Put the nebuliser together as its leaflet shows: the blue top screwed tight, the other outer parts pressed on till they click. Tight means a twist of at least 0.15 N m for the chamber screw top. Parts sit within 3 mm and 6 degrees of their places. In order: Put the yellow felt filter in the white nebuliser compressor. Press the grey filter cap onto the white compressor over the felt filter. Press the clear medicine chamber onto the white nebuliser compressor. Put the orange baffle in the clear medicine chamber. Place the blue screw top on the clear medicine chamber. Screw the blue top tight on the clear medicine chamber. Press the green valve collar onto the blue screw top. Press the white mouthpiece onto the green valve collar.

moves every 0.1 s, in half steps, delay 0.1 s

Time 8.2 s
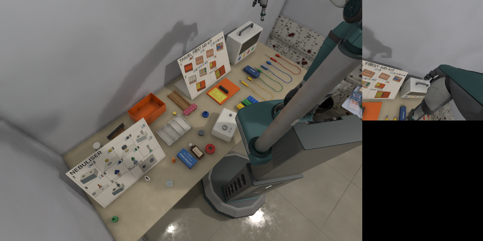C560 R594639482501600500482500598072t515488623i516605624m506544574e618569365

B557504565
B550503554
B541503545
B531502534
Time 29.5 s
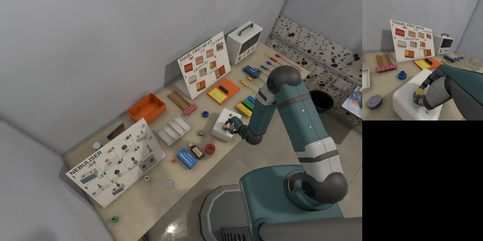C560 R571753380452586516524496597007t516532624i515563625m507545563e588623354

hold
hold
hold
hold
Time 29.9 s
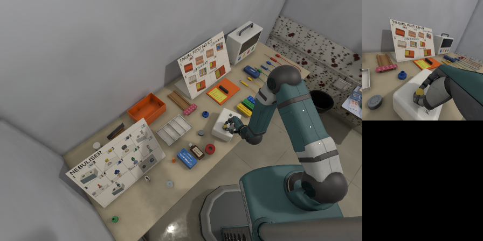C560 R571753380452587516524496597007t515532624i515563625m507545563e588623354

Rt500509497i501491497
Rt500504499i500496499
Rt500499500i500501500
Rt500497500i500503500
Rt500495500i500505500
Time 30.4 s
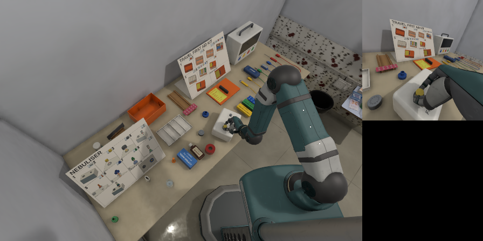C560 R571753380452587516524496597008t515531624i515564625m507545563e588623354

Rt500491500i500508500m500499504
Ri500505500m500498507
Rt500495500m500498508
Rt500499500m500500506
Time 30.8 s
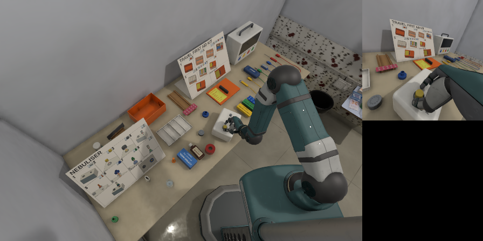C560 R571753380452587516524496597019t515524625i515571625m507544566e588623354

Rm500501505
Rm500500502
Rm500500502
hold
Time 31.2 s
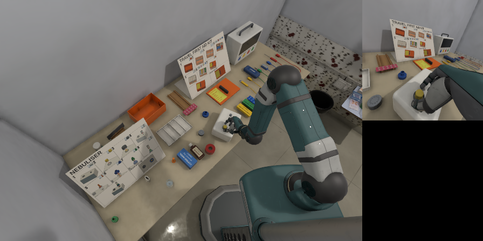C560 R571753380452587516524496597020t515523625i515571625m507543574e588623354

hold
Rt500497500i500503500
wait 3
R502490499
R507470496501498497500
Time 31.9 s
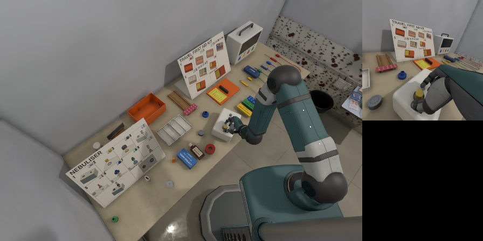C560 R571753380452587516524496597024t515520624i515574625m507543574e588623354

R507458492503494492500
R496462491504484487500
R481478494506476481500
R471494496507470479500
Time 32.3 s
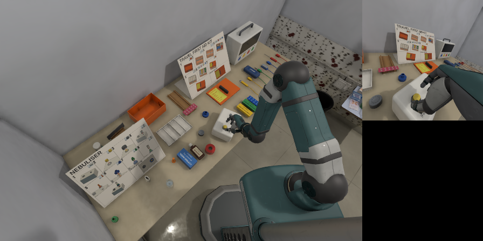C560 R571746379458589514516492598024t515520624i515574625m507543574e589615351

R467506496507470479500
R467510496507470479500
R466510495507470479500
R466508495509470478500
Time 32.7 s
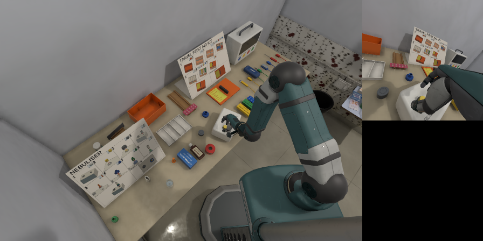C560 R565747378470595511493486599024t515520624i515574625m507543574e585614349

R466508495510470479500t500496500i500503500
R468506494510470479500
R467504492510470479500t500494500i500506500
R467504492510470479500
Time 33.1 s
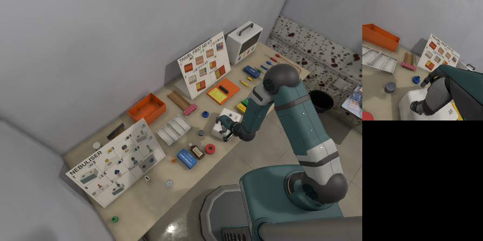C560 R559748377482598513469482594028t515517625i515577625m507543574e581615347

R467504492510470479500t500493500i500507500
R467506492510470479500t500495500
R468506494511470481500t500493500i500507500
R468510494511470481500i500504500
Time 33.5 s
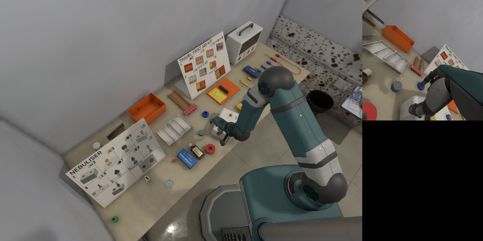C560 R553750376493598517447482583038t515510625i515584625m507543574e576615344

R470510493511470481500t500493500i500506500
R468510494511470481500
R468510494513470480500
R469512491513470480500
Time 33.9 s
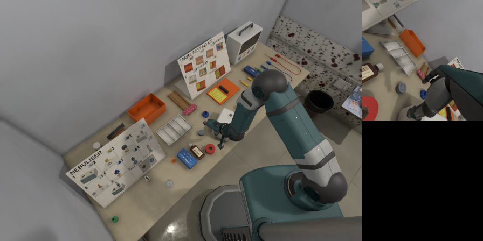C560 R547752375503597525428484568048t515504625i515590625m507543574e571616343

R470510493513470482500
R470508493513470482500
R470508493513470482500
R470510493513470482500
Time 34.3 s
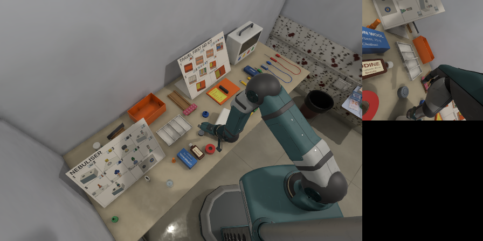C560 R541754374509593536413490549049t515503625i515590625m507543574e567618340

R470516495513472482500
R472526498513472482500
R479536502513478485500
R487540504507486492500
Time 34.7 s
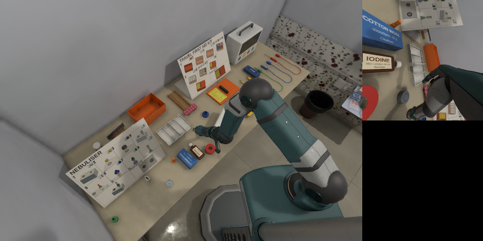C560 R535758374513587547405498530049t515503625i515590625m507543574e562622339

R494536505503494496500
R499520503
R501506502
R500500500
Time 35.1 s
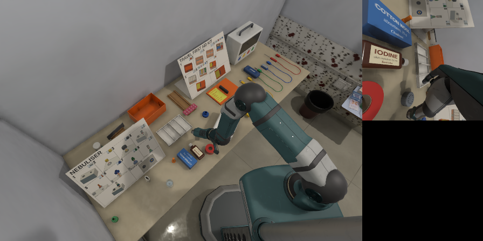C560 R534764375513586550403500526049t515503625i515590625m507543574e560629340

R500500500500500500500
R501506502i500499500
R503522510500502500500t500505500i500494500m500500499
R505536515500504500500t500504500i500495500m500500501
R507540519500504500500t500504500i500495500
